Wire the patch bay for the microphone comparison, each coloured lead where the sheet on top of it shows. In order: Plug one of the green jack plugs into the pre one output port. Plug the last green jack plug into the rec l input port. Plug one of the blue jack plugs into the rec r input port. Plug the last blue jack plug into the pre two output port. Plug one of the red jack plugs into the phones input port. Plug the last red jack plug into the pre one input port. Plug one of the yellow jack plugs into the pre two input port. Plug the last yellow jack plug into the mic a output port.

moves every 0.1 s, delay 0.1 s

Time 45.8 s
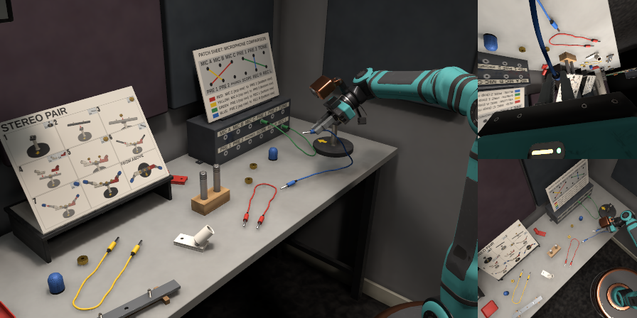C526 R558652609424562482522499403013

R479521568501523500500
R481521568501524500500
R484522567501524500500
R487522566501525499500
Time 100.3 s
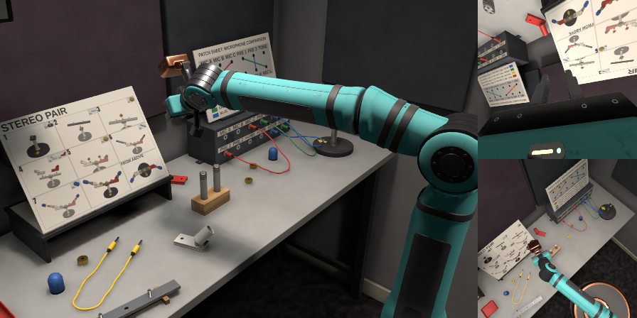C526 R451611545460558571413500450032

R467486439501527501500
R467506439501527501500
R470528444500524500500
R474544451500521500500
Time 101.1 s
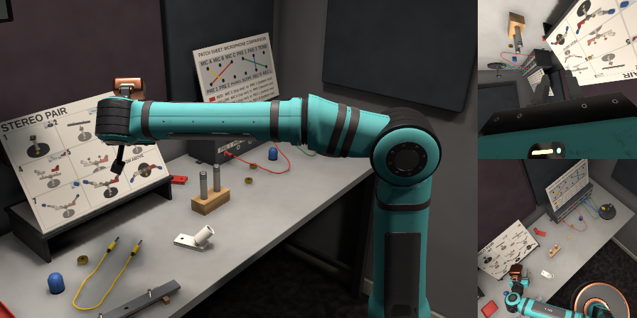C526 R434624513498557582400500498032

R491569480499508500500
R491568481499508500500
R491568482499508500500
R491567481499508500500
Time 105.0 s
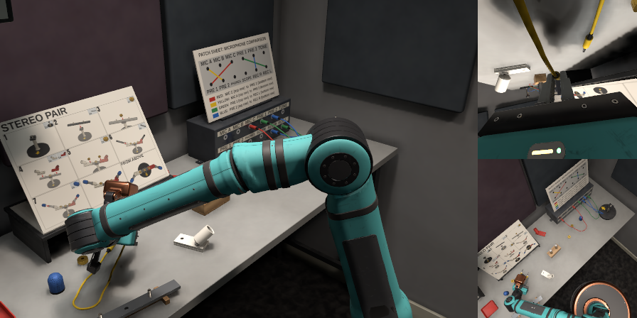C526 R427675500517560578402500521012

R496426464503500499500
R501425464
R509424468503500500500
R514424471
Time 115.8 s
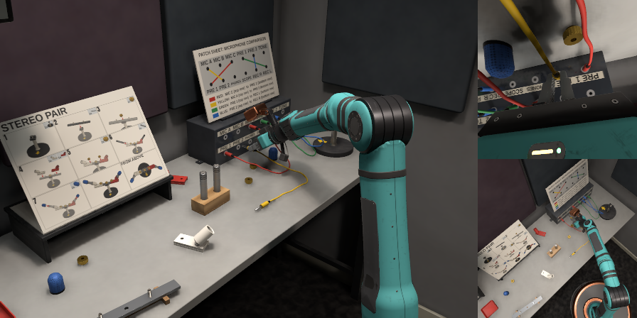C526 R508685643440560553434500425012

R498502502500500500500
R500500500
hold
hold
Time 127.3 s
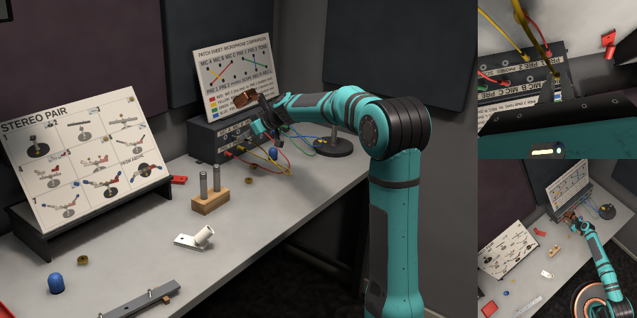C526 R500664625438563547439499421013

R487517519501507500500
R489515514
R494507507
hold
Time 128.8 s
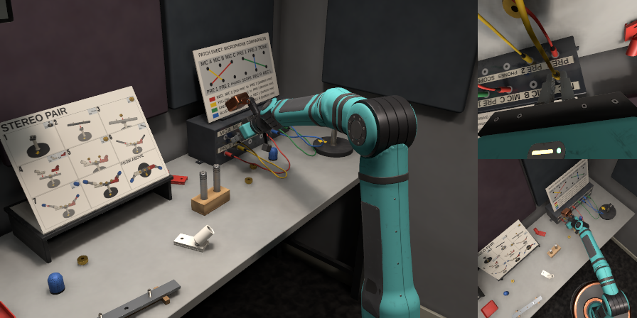C526 R493670633442563552433500425013

R495498504
R495499505
R495499505
R495499505
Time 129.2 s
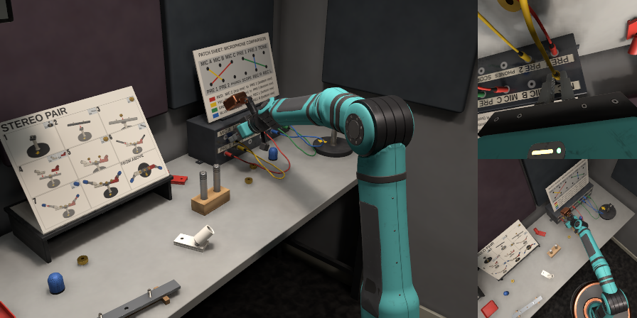C526 R492670634441562552434500425013

R495499505
R494499505
R495499505
R495499505
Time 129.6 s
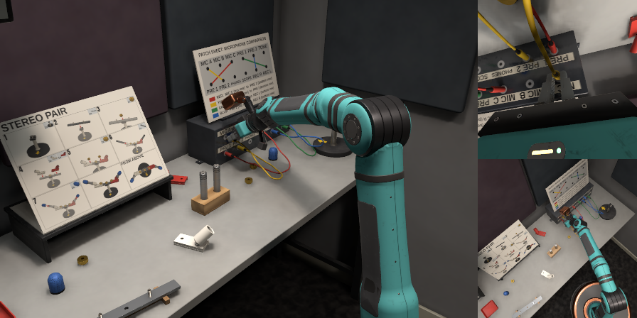C526 R490670635442563552434499425013

R493499506
R492499507501501500500
R492499507
R493499507
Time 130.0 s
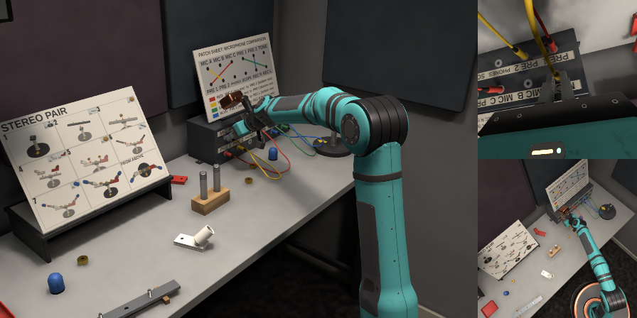C526 R488670637442563552433500426013

R495499506
hold
R496499504
R498499503
R500499501
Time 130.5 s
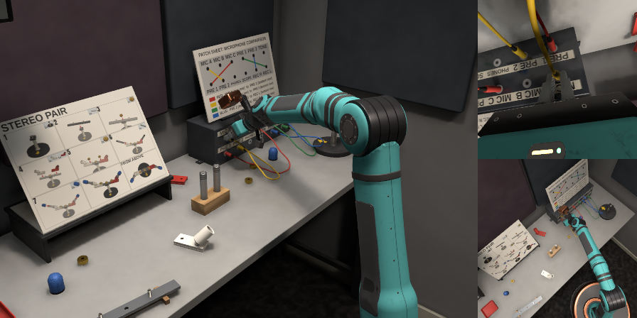C526 R488670637443564551433500425013

R502499499
hold
hold
hold
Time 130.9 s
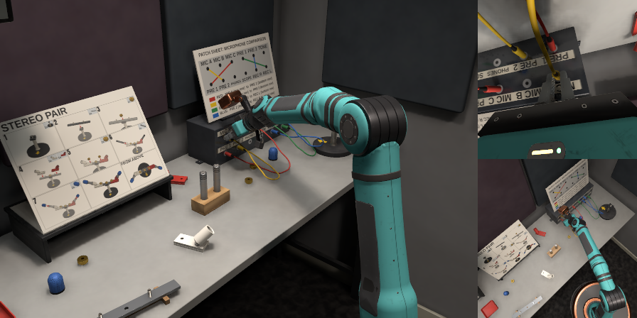C526 R488670637442563552433500426013

R502499498
R503499498
hold
hold
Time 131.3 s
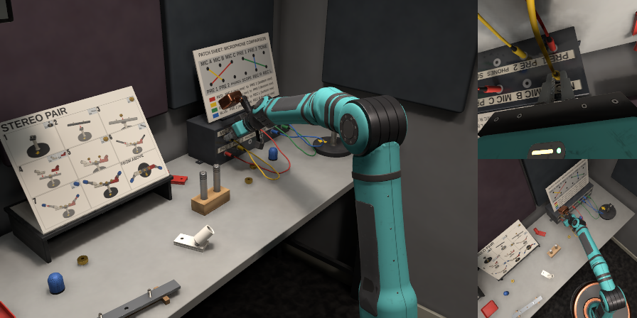C526 R488670637442562553433500426013

R502499498
R500499499499500500519
hold
hold
R501498499500500500500
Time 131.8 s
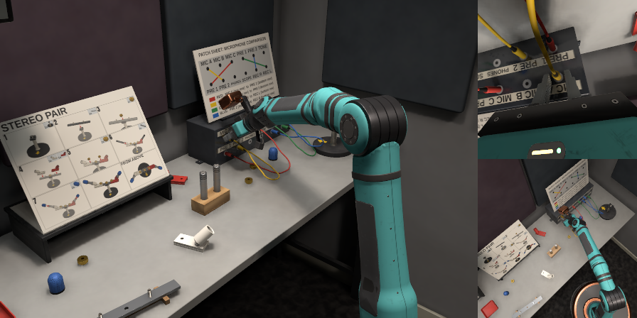C526 R488670637442562552433500426032

hold
R504494497
R509489493501500500500
R516480485
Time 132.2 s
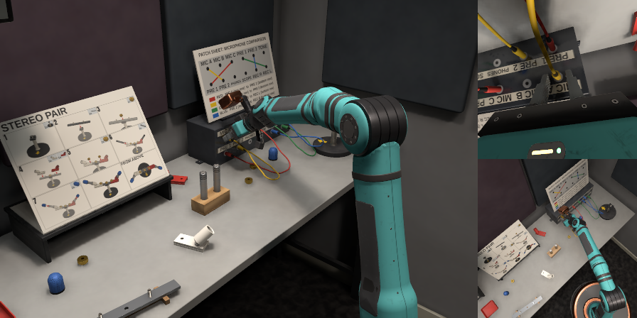C526 R489669637442562552433500426032

R524472478
R532465470
R539463464501500501500
R544463459
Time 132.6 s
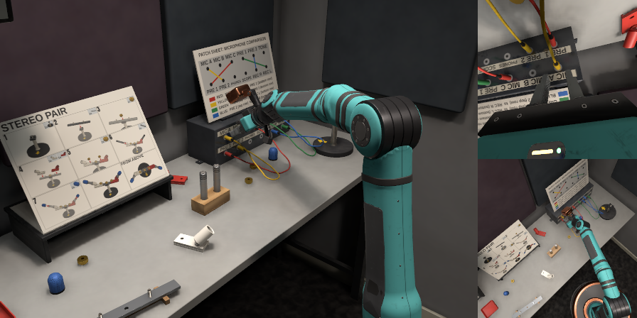C526 R498660628442562553433500426032

R547462457502500502500
R547463456
R547464456502500502500
R543466459
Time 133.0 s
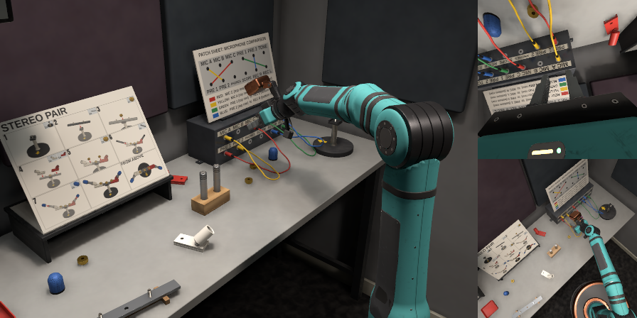C526 R514647614440559554433501426032

R539470464501499501500
R530477473
R521485482500499501500
R511491490500500501500
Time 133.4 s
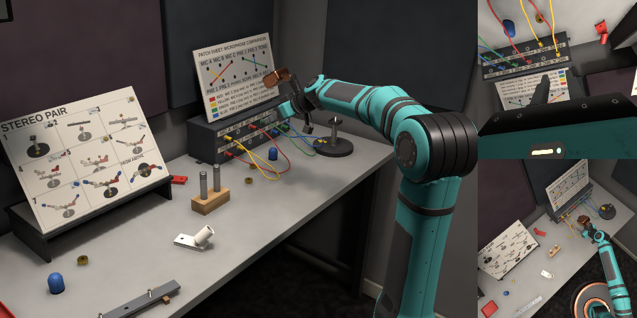C526 R524639605439558554434501425032

R505495495
hold
hold
hold
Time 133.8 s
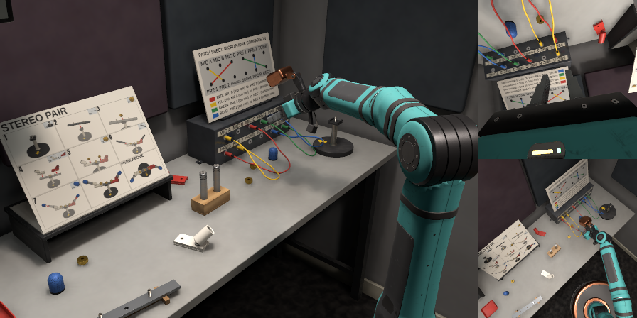C526 R525639604439558554434500425032

hold
hold
hold
hold
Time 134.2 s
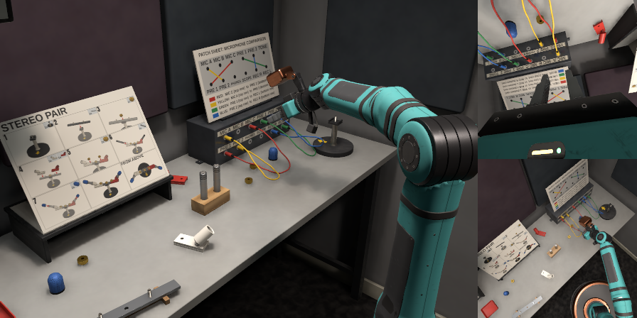C526 R525639604439558554434500425032

hold
hold
hold
hold
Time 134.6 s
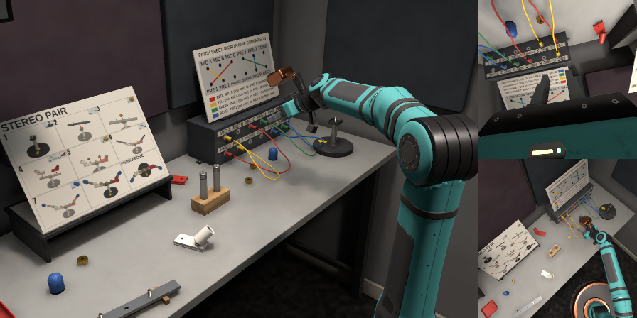C526 R525639604439558554434500425032

done
